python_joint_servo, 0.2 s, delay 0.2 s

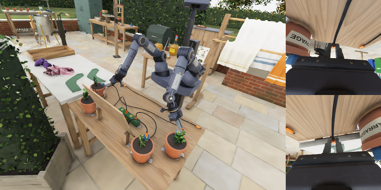R joints -4 55 -21 88 -62 47 -45, 529 -398 77, 3 -61 -79, 100 -4 7, 14. L joints -17 61 -34 88 -45 44 -49, 528 357 77, 1 62 -79, -99 -9 -8, 14. Torso joints 531. Base. Camera 1210 541 759, -64 -51 -57, -66 74 8
right.servo_j([-0.070, 0.968, -0.363, 1.539, -1.080, 0.816, -0.791])
right.gripper.move(0.014)
left.servo_j([-0.292, 1.066, -0.588, 1.530, -0.778, 0.763, -0.859])
left.gripper.move(0.014)
torso.move(0.531)
base.move(0.000, 0.000, 0.000)

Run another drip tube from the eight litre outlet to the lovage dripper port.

right.servo_j([-0.040, 0.784, -0.219, 1.546, -0.863, 0.855, -0.864])
right.gripper.move(0.000)
left.servo_j([-0.193, 0.834, -0.493, 1.533, -0.640, 0.760, -0.943])
left.gripper.move(0.000)
